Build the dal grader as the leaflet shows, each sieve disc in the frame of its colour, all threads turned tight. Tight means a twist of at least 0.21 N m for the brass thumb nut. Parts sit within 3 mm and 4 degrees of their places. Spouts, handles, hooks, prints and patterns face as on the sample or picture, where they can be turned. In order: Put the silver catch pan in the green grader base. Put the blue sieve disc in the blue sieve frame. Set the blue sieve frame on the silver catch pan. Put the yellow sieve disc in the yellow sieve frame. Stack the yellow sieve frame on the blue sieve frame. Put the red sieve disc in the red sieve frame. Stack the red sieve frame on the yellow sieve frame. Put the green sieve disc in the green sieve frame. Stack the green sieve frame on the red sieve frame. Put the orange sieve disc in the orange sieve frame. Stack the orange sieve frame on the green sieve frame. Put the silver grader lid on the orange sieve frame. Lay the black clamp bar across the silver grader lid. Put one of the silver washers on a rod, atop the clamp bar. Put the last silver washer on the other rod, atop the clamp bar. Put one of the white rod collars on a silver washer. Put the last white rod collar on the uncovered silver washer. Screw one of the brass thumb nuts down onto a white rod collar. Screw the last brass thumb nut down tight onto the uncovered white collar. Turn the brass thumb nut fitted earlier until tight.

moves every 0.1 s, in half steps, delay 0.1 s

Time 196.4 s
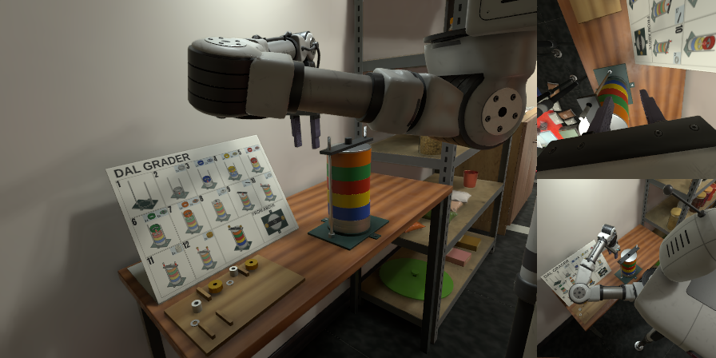C518 R519543437504600502430501571046e485498352

R432560444500496502500
R432560440498496502500
R434560438498494502500e519536427
R438560438498494502500e523528428
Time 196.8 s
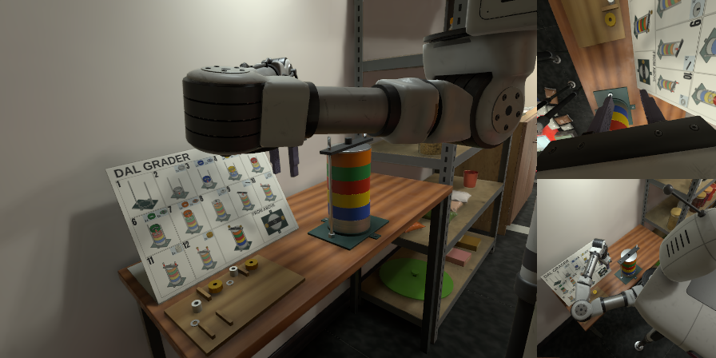C518 R504557425502600502427500568046e488507335

R440558436498496502500e527528428
R440558434498496502500e530532432
R441558432498496502500e532532436
R443560432498496502500
